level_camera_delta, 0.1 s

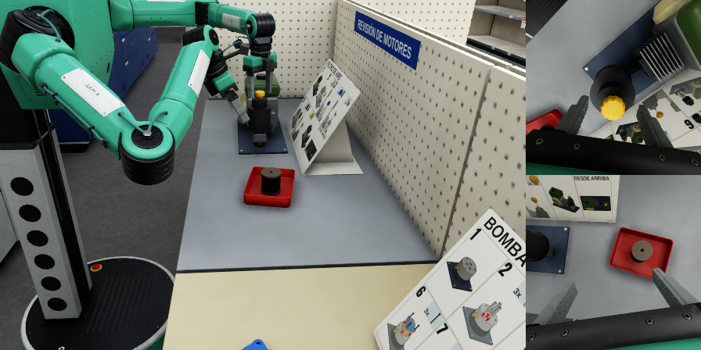R -65 386 1103, 42 89 15, 31 1 -95, 110. L -7 411 1359, -1 100 1, 71 0 70, 70. Base. Camera 614, 0 47 88, 100 -1 0

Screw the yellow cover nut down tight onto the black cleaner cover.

R500500500 L500469503501495497500 B500500500
